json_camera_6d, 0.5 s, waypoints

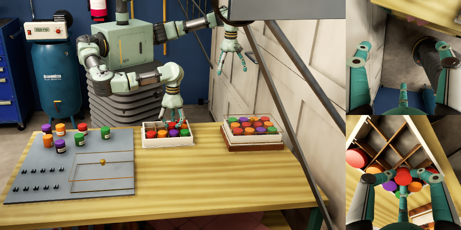R -2 38 1493, -1 90 45, 90 -19 39, 34, tips 0 -25 146, 22 12 146, -22 12 146. L 272 -232 1660, -1 89 45, -62 35 -70, 142, tips 0 82 147, 71 -41 147, -71 -41 147. Base. Camera 769, 0 -89 -45
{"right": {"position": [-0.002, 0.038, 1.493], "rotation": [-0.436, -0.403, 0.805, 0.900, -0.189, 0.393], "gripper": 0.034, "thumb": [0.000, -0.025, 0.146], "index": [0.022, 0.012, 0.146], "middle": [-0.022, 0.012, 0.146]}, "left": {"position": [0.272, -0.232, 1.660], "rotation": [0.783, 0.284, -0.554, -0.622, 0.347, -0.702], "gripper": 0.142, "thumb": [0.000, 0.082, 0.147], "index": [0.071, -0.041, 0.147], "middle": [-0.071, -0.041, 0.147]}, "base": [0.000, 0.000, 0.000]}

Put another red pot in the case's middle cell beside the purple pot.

{"right": {"position": [-0.003, 0.048, 1.498], "rotation": [-0.436, -0.402, 0.805, 0.900, -0.189, 0.393], "gripper": 0.019, "thumb": [0.000, -0.017, 0.143], "index": [0.008, 0.005, 0.140], "middle": [-0.009, 0.005, 0.140]}, "left": {"position": [0.272, -0.232, 1.660], "rotation": [0.783, 0.284, -0.554, -0.622, 0.348, -0.701], "gripper": 0.142, "thumb": [0.000, 0.082, 0.147], "index": [0.071, -0.041, 0.147], "middle": [-0.071, -0.041, 0.147]}, "base": [0.000, 0.000, 0.000]}
